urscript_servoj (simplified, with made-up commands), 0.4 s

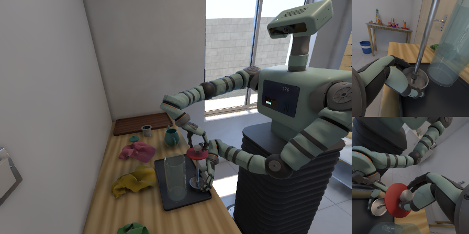R joints 88 12 -58 42 152 -121 -53, 494 47 221, 0 2 -100, -80 60 1, 38, tips 13 14 105, 18 64 106, 3 65 105. L joints 41 -1 -61 69 27 -142 -131, 492 47 25, 81 9 -58, 11 -99 0, 63, tips 13 -3 105, 17 -78 105, 3 -79 105. Torso joints 286. Base. Camera 690 563 592, -20 -90 -39, -97 24 -6
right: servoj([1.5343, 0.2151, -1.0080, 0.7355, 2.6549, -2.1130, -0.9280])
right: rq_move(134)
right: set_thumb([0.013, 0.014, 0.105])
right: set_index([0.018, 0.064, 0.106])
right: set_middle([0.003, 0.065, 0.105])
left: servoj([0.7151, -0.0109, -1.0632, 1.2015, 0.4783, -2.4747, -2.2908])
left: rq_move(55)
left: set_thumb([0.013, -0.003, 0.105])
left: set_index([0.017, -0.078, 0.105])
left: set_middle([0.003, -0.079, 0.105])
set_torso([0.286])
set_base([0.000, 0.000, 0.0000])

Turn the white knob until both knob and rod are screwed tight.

right: servoj([1.5448, 0.2034, -1.0139, 0.7139, 2.6606, -2.1315, -0.9259])
right: rq_move(147)
right: set_thumb([0.013, 0.018, 0.105])
right: set_index([0.018, 0.061, 0.106])
right: set_middle([0.003, 0.062, 0.105])
left: servoj([0.7149, -0.0104, -1.0634, 1.2024, 0.4779, -2.4750, -2.2908])
left: rq_move(101)
left: set_thumb([0.014, -0.027, 0.102])
left: set_index([0.017, -0.065, 0.106])
left: set_middle([0.003, -0.068, 0.104])
set_base([0.000, 0.000, 0.0005])
